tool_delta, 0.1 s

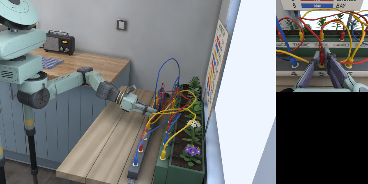R 121 555 1061, 94 26 -20, -21 0 -98, 11. Base. Camera 628, 4 40 92, 100 -10 0

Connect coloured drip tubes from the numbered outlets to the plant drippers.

R491500497500500500489
